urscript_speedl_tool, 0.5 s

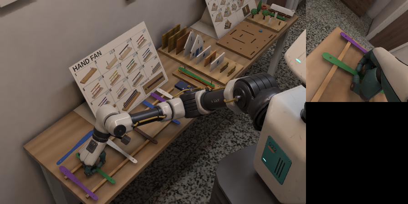R -210 1078 700, 1 100 1, -65 1 -76, 2, tips 18 33 106, 19 57 108, 7 43 70, -10 40 63, -21 40 57. Base. Camera 1866, 0 72 70, 100 0 0

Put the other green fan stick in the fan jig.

speedl(in_tool([0.001, -0.001, -0.047, 0.00, -0.01, -0.01]), a=5)
rq_move(255)
set_thumb([0.000, 0.000, 0.000])
set_index([0.000, 0.000, 0.000])
set_middle([0.000, 0.000, 0.000])
set_ring([0.000, 0.000, 0.000])
set_little([0.000, 0.000, 0.000])
set_base([0.000, 0.000, 0.000])
